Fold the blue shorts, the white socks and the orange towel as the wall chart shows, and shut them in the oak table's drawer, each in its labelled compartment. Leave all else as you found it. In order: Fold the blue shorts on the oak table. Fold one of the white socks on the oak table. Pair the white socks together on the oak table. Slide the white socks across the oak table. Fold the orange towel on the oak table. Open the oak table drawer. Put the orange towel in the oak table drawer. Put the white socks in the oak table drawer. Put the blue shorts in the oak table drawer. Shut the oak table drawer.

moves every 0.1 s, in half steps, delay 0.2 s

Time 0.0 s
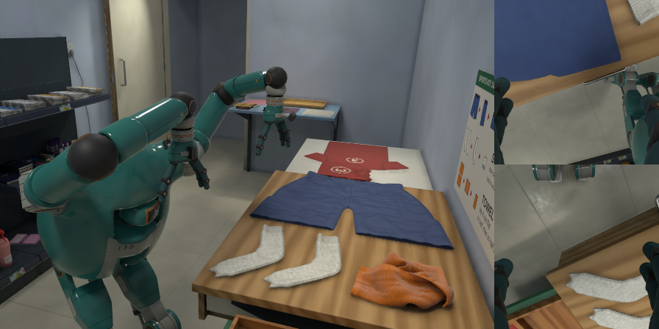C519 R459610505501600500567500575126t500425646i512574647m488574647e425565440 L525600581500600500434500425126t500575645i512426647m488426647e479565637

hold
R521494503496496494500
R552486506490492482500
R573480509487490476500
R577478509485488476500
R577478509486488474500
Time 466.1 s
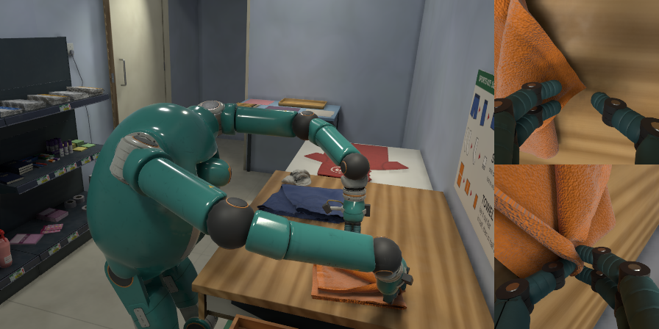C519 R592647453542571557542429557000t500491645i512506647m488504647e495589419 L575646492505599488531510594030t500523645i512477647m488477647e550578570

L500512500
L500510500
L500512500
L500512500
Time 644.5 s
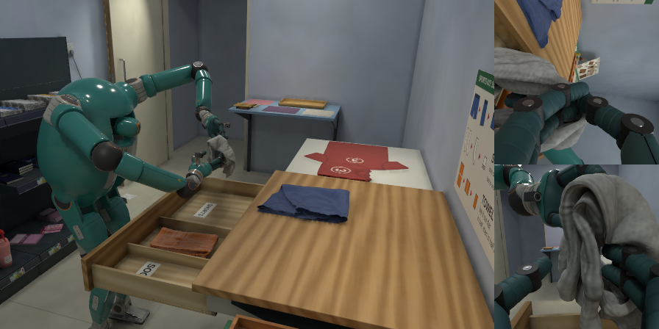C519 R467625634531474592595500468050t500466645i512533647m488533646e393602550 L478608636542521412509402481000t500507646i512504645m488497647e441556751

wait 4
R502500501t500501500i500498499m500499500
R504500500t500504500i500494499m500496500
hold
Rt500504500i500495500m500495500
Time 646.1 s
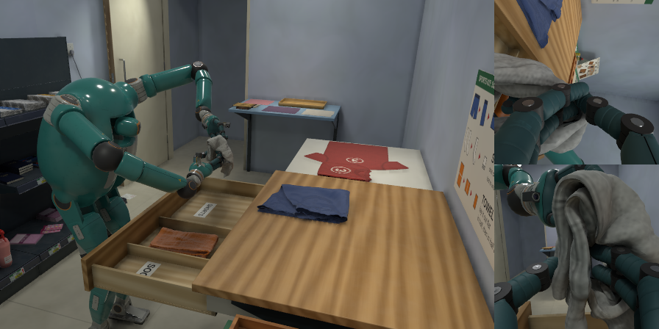C519 R467625634531474592595500468028t500477645i512521646m488523646e393602550 L478608636542521412509402481000t500507646i512504645m488497647e441556751

Rt500504500i500496500m500496500
Rt500504500i500496500m500496500
Rt500504500i500496500m500496500
Rt500504500i500496500m500496500
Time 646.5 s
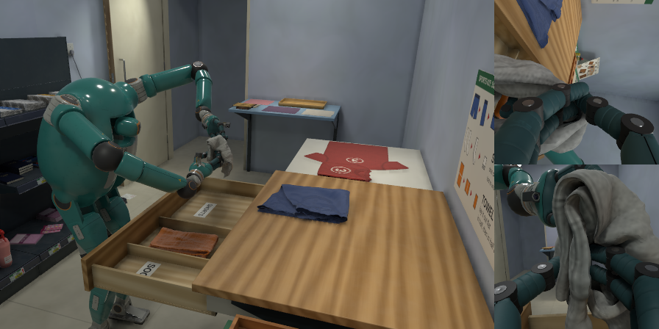C519 R467625634531474592595500468019t500482645i512517646m488518646e393602550 L478608636542521412509402481000t500507646i512504645m488497647e441556751

Rt500504500i500496500m500496500
Rt500504500i500496500m500496500
Rt500504500i500496500m500496500
Rt500504500i500496500m500496500
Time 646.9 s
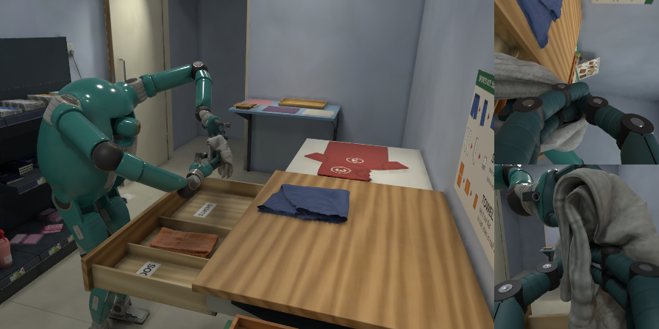C519 R467625634531474592595500468010t500486645i512513646m488514646e393602550 L478608636542521412509402481000t500507646i512504645m488497647e441556751

Rt500504500i500495500m500496500
Rt500504500i500495500m500496500
Rt500504500i500495500m500495500
Rt500505500i500494500m500495500
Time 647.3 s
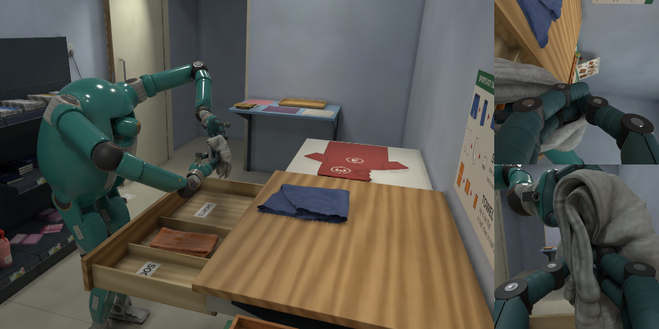C519 R467625634531474592595500468002t500490645i512509647m488510646e393602550 L478608636542521412509402481000t500507646i512504645m488497647e441556751

Rt500506500i500493499m500494500
Rt500501499m500493499
Rt500507497i500492497m500493497
Rt500518491i500485493m500486493
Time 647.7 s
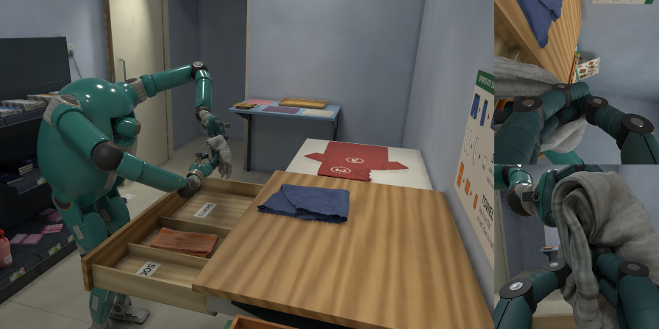C519 R467625634531474592595500468000t500491647i512507649m488508648e393602550 L478608636542521412509402481000t500507646i512504645m488497647e441556751

Rt500527485i500479488m500480489
Rt500529483i500476487m500478488
Ri500477487
hold
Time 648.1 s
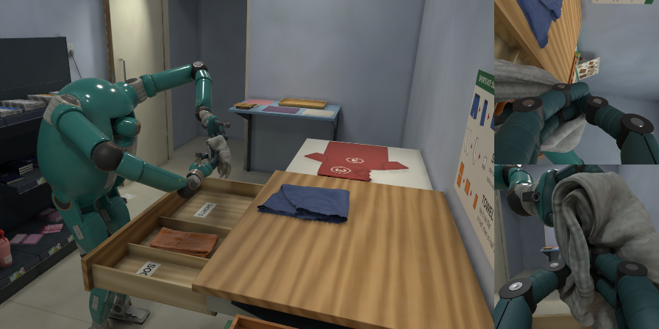C519 R467625634531474592595500468000t500492646i512505648m488506647e393602550 L478608636542521412509402481000t500507646i512504645m488496647e441556751

hold
hold
hold
hold
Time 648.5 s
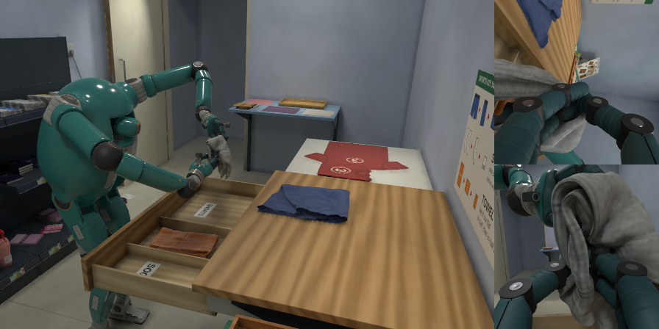C519 R467625634531474592595500468000t500492646i512505648m488506647e393602550 L478608636542521412509402481000t500507646i512504645m488496647e441556751

hold
hold
R500476500 L500476500
R500450500 L498450499
R498436499e497456483 L498436499e480452506
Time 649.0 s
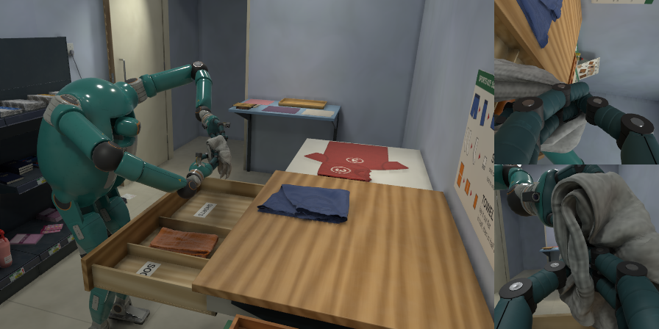C519 R467625634531474592595500468000t500492646i512505648m488506647e393602550 L478608636542521412509402481000t500507646i512504645m488496647e441556751

R498442499e498458484 L498440499
R500440500 L500438500
R500440500 L500442500
R500436500 L500438500
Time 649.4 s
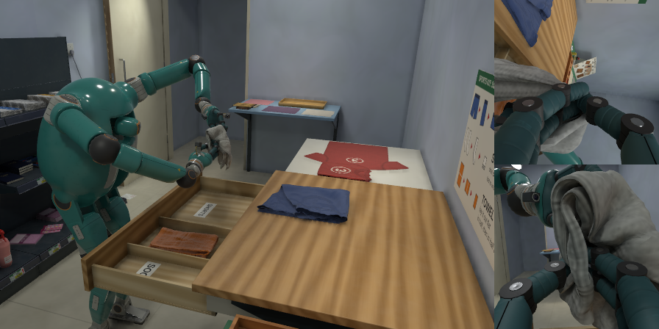C519 R467615634531474592595500468000t500492646i512505648m488506647e392594547 L477598636542521412509402481000t500507646i512504645m488496647e437548752

R498440499 L500440500
R500440500 L500440500
R500444500 L500444500
R500466500 L500464500
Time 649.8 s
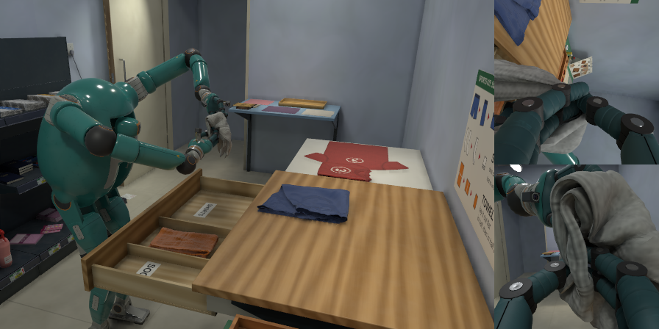C519 R467601634531474592595500468000t500492646i512505648m488506647e391587544 L477584636542521412509402481000t500507646i512504645m488496647e433540754

R500488500 L500486500
hold
hold
hold
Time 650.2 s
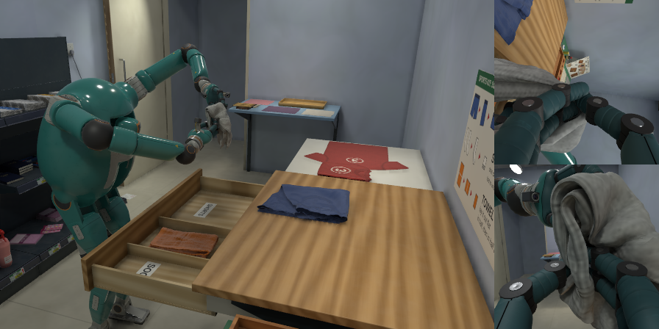C519 R467593634531474591595500468000t500492646i512505648m488506647e390582543 L477576636542521412509402481000t500507646i512504645m488496647e430536754

hold
hold
Lt500476486i500514492m500521489
Lt500489492i500501497m500508494
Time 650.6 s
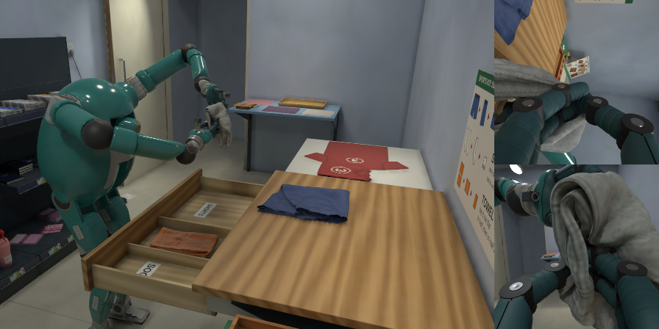C519 R467593634531474591595500468000t500492646i512505648m488506647e390582543 L477576636542521412509402481000t500507646i512504645m488496647e430536754

Lt500510499i500484501m500488499
Lt500519500i500470502m500479499
Lt500524501i500474502m500477500
Lt500515501i500482501
